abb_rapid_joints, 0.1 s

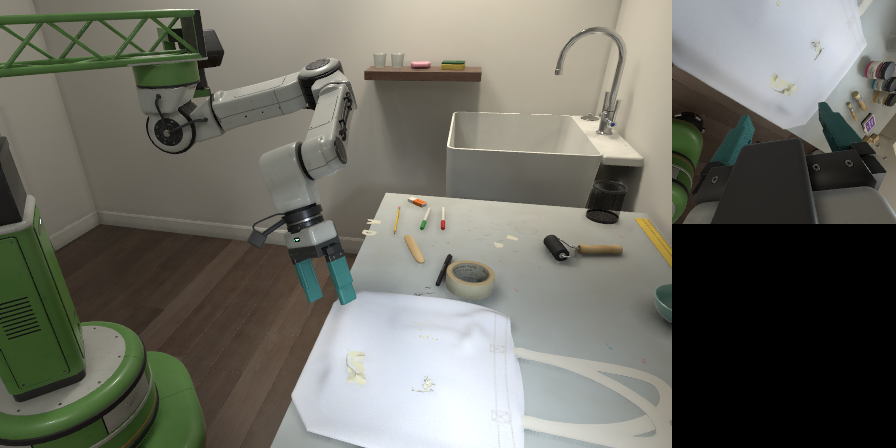R joints 30 105 100 98 -82 -60 -143, 435 -558 877, 8 -45 -89, 15 -88 45, 94. Torso joints 267. Camera 152 -1112 1327, 43 78 -45, 87 -49 -3
MoveAbsJ [30.2,105.3,100.1,98.1,-82.2,-60.5,-143.3], vmax, fine, tool0;
g_MoveTo 94.0;
Set_torso [267.0];

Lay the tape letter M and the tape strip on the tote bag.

Stop;
